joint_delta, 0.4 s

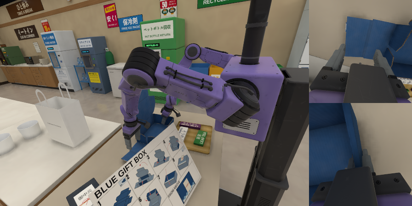R joints 116 -6 14 98 -96 -14 107, 530 -125 28, 34 2 -94, 7 -100 0, 13. L joints 126 28 23 101 -47 -47 57, 516 243 119, 7 0 -100, 7 -100 0, 72. Torso joints 813. Base. Camera 59 687 637, 50 -75 -43, -85 -52 -9

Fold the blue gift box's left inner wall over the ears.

R485502501490477496519496 L432626466434481484362500 T499 B500500500
